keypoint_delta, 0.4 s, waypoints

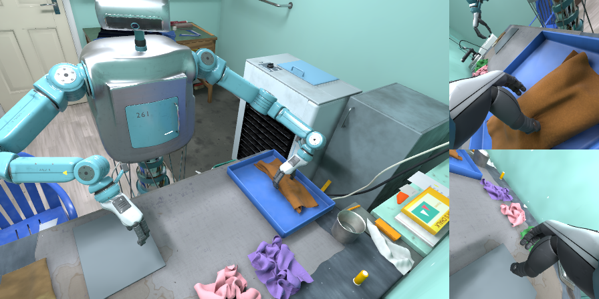R -196 681 417, 7 100 -5, 78 -9 -62, 45, tips 15 17 124, 21 76 125, 4 77 125. L 329 783 761, 3 100 1, 85 -3 53, 73, tips 13 -4 124, 21 -92 125, 4 -92 125. Base. Camera 814, 6 64 77, 100 -9 0

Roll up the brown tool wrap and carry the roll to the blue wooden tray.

R500500500497501502504501497t500500500i500500500m500500500 L480504488484501493509498508t503494500i500500500m500500500 B500500500
